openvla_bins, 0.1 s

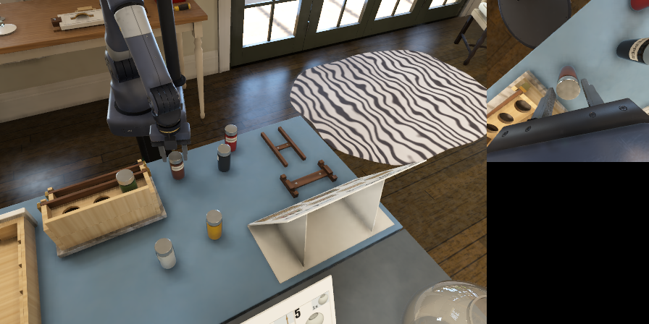R -216 -16 953, -4 66 75, 99 -8 13, 53. Base. Camera 820, 5 -65 -75

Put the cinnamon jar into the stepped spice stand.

128 128 128 128 128 128 30 128 128 128
